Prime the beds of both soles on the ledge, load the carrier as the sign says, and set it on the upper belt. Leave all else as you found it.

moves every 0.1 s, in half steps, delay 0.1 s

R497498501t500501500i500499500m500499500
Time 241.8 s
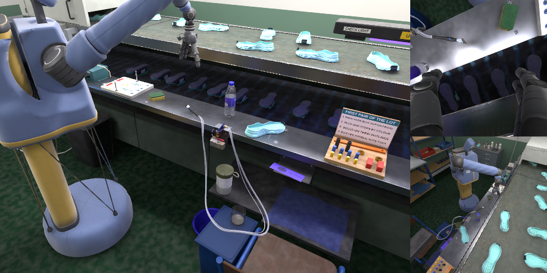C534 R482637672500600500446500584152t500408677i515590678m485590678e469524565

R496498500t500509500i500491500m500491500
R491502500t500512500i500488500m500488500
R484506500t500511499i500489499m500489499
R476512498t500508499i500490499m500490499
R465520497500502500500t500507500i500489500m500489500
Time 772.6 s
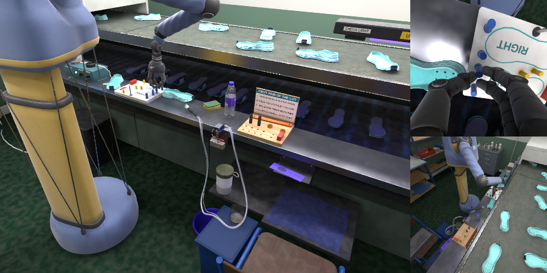C534 R425686686493600501408493539003t500485676i515515678m485505676e505552623

hold
hold
hold
R496498498
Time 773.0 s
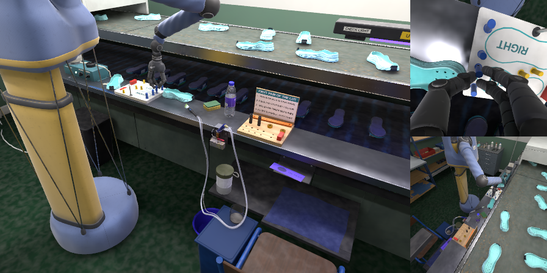C534 R425686686492600501408493539003t500485676i515515678m485505676e505552623

R496500498
hold
R498500499
R498502499
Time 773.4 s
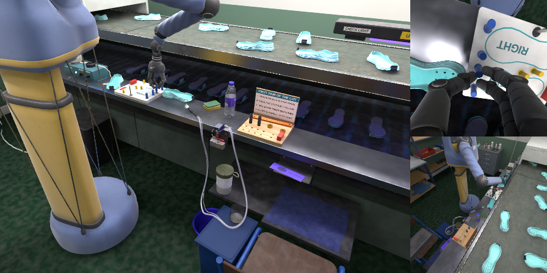C534 R425687686493600501408493539003t500485676i515515678m485505676e505552623

R496502498
R496502498
R498502499
R498504499
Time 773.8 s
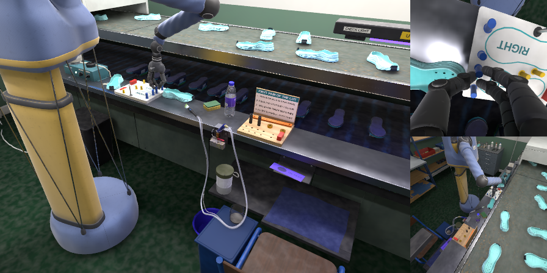C534 R425688685493600501408493539003t500485676i515515678m485505676e504553623

R498506499
R496506498
R498506499
R498506499
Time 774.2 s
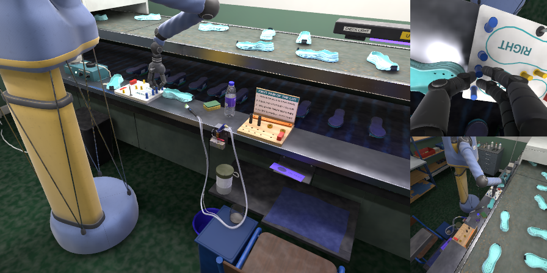C534 R425689685492600501408493539003t500485676i515515678m485505676e504554623

R498504499
hold
R498496499
Ri500491496m500499500
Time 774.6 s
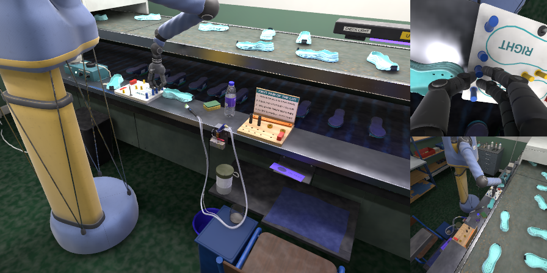C534 R425690685492600501408493539002t500485676i515515678m485505676e504554623

hold
hold
hold
hold
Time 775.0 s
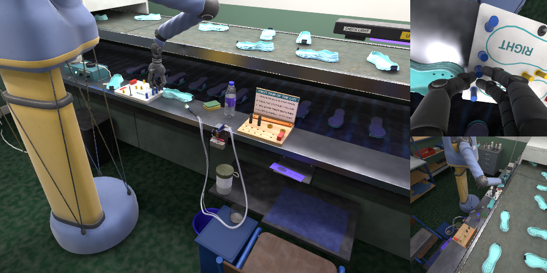C534 R425690685492600501408493539002t500485676i515515678m485504676e504554623

Rt500503499i500495498
Rt500501500i500499500
Rt500498500i500501500m500502500
Rt500497500i500503500m500503500
